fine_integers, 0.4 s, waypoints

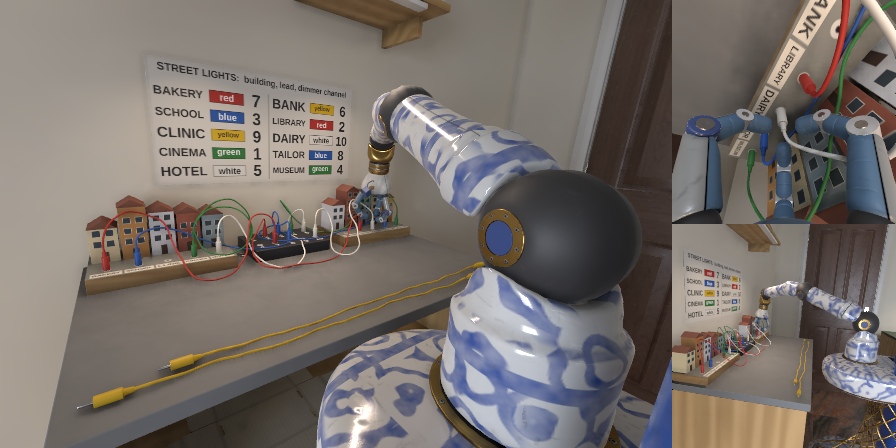R 655 -343 63, 17 -10 -98, 99 1 17, 30, tips 0 -23 133, 19 11 132, -20 11 133. Base. Camera -41 297 279, 79 -57 -25, -57 -82 4
65454,-34275,6312,20775,20867,702,2953,0,-2332,13258,1931,1107,13237,-1976,1122,13261,0,0,0

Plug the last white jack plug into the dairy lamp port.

64481,-34425,12539,19994,21701,441,3035,0,-2247,13256,2097,1221,13270,-2037,1177,13248,-3,26,1
